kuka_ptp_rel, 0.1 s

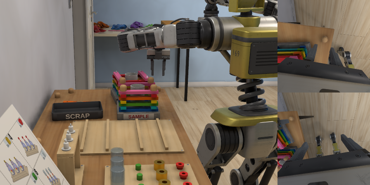R joints 104 20 -84 97 -76 98 -101, 402 -31 243, 0 0 -100, 0 -100 0, 110. L joints 76 37 -77 86 79 -94 30, 502 188 87, -1 0 -100, -29 -96 0, 42. Torso joints 370. Base. Camera -1221 733 509, 93 -24 -28, -25 -97 1

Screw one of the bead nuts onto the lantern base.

L: PTP_REL {A1 -0.83, A2 -0.50, A3 -0.28, A4 -0.82, A5 -0.61, A6 0.80, A7 0.72}
